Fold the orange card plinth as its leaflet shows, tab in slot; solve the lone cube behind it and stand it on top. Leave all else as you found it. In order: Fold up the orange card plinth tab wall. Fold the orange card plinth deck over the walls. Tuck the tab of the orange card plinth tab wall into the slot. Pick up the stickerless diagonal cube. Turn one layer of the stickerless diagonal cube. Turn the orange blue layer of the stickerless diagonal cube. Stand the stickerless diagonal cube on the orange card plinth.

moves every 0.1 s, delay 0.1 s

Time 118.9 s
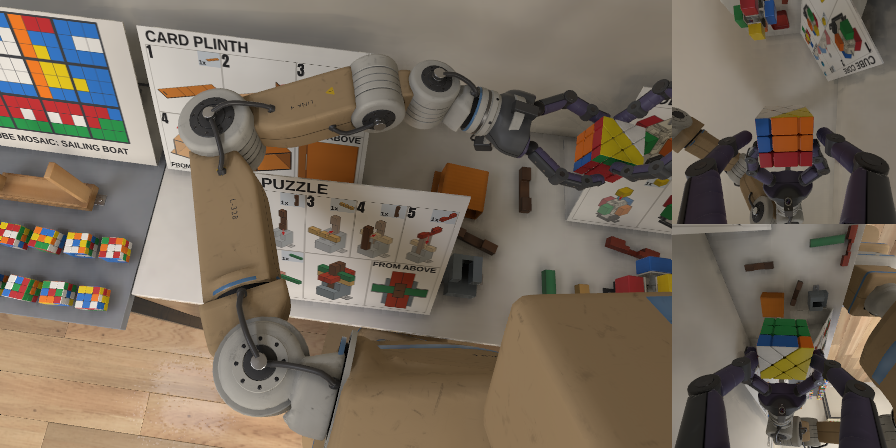C573 R591629318459591511475500403054t500464646i500535647e644572256 L585635319596512475526500597075t500546646i500455647e463630319

hold
hold
hold
hold
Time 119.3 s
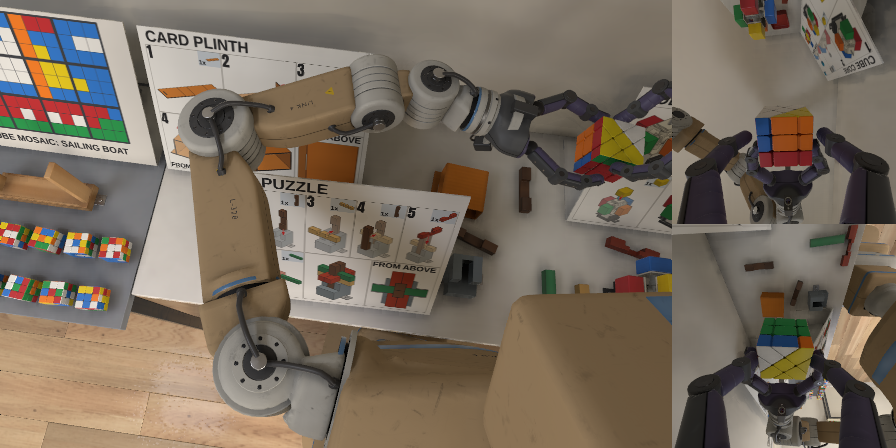C573 R591629318459591511475500403054t500464646i500535647e644572256 L585635319596512475526500597075t500546646i500455647e463631319

hold
hold
hold
L501499498i500501500
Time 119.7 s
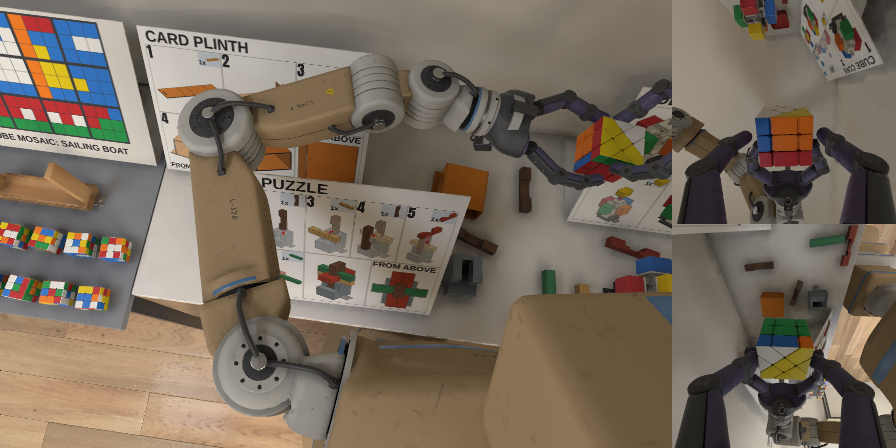C573 R591629318459591511475500403054t500464646i500535647e644572256 L585635319596512475526500597075t500546646i500455647e463631319

L506499497500500498500t500496500i500505500
L511500496500500496500
L509500496i500505500
Li500502500
